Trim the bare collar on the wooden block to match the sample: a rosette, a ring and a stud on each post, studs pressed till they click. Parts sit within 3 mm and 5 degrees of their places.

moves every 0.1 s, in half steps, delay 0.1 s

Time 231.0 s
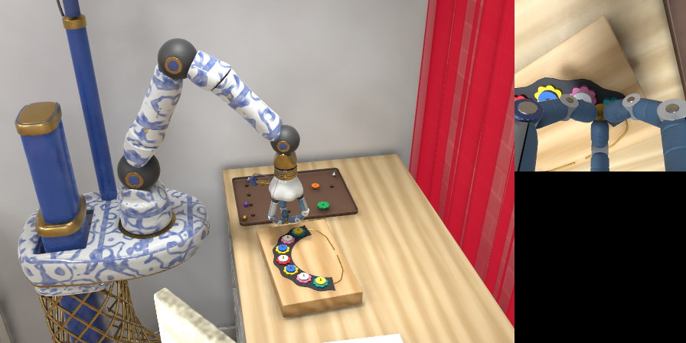C532 R513740569500600501575500566008t500488632i511506632m490506632e451626580

R500500485
hold
hold
R501516502
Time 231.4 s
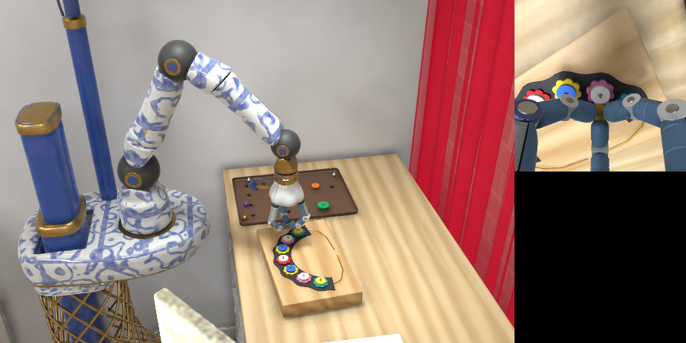C532 R512740564500600500575500566008t500488632i511506632m490506632e451626579

R501530502
R501530502
R500520500
R502514499
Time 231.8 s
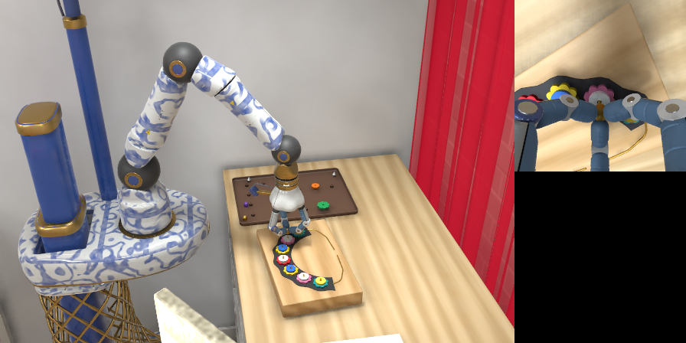C532 R513746564500600500575500566008t500488632i511506632m490505632e455628578

R504508498
R502506499
hold
R498502501
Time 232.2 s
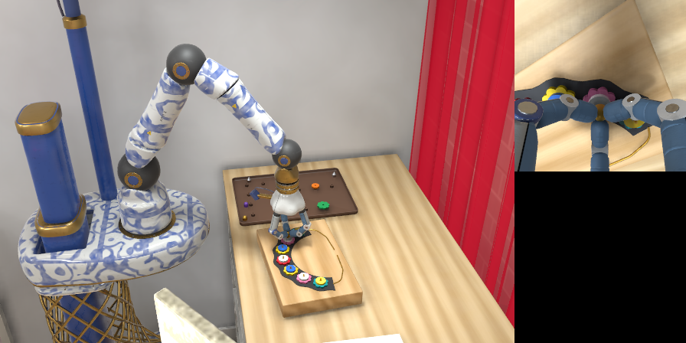C532 R513748564500600500575500566008t500488632i511506632m490505632e456628578

hold
hold
R500506500
R500510500
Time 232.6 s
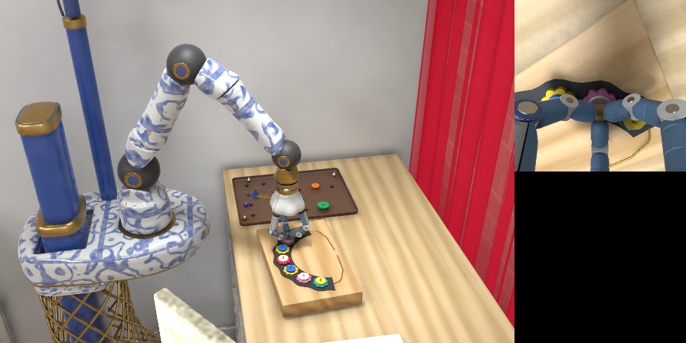C532 R513748564500600500575500566008t500488632i511506632m490505632e456628578

R500514500
R500518500
R500518500
hold
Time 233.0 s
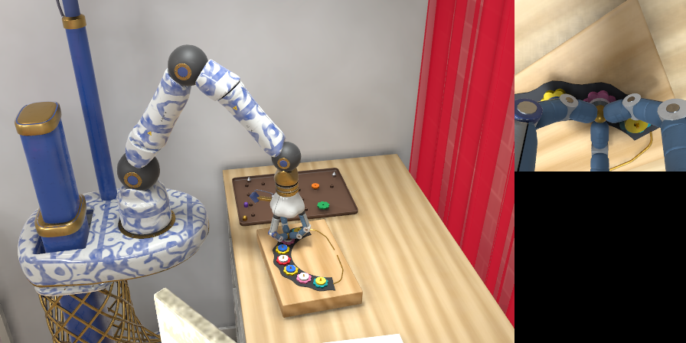C532 R513749564500600500575500566009t500488631i511506631m489506631e457629578

hold
R498504501t500503499i495497498m506497498
R498494501t500501499i498499499m502499499
R500482500t500499500i501500500m500500499
R500470504t500498500i501501500m499501499
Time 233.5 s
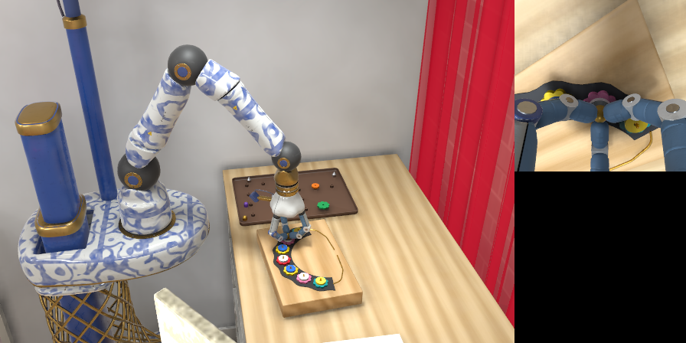C532 R513749564500600500575500566009t500488631i511506632m489506632e456629578

R495464522t500498499i503502500m498501500
R491472548500498500500t500496501i504502501m495503501
R492486577500496500500i504502501
R488498598500496500500t500497501m497502501
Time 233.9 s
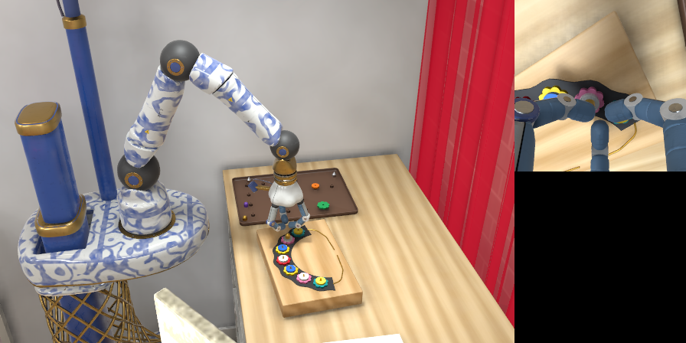C532 R512742570500600500575500566013t500485631i513507631m488507632e451626580

R486508608500494500500
R487512610
R485516611503496501500
R484518609503494501500
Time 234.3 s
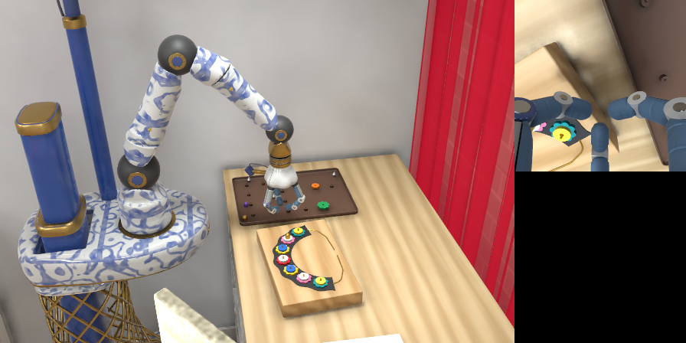C532 R510744595500600499573500569019t500482632i515509632m485508632e450626589

R486520608503494501500
R485524606502496499500
R487526596502496499500
R489526585503496501500
